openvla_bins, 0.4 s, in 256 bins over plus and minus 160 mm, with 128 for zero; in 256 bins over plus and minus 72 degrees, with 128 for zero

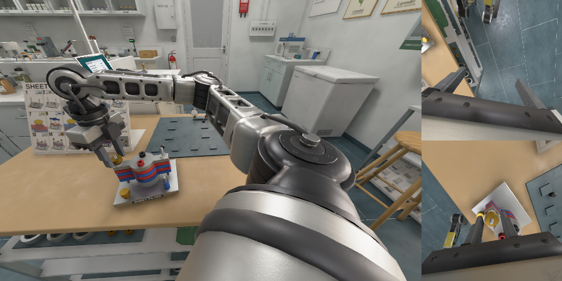R -277 50 407, 0 81 58, 19 -57 80, 37. L -429 101 -66, 0 81 59, -47 52 -71, 110. Base. Head -62 36. Camera 1213, 0 -81 -59

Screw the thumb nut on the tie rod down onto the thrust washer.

128 128 128 128 61 79 85 128 128 128 128 128 128 255 128 128 128 128 128
